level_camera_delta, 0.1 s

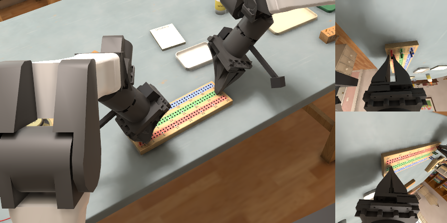R 80 638 614, -56 82 -8, -71 -53 -46, 0. L -89 632 477, 39 88 26, -53 -2 85, 9. Camera 665, -5 75 66, 100 6 0

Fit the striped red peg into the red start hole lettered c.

R500500500500500500500 L505485506501501500499
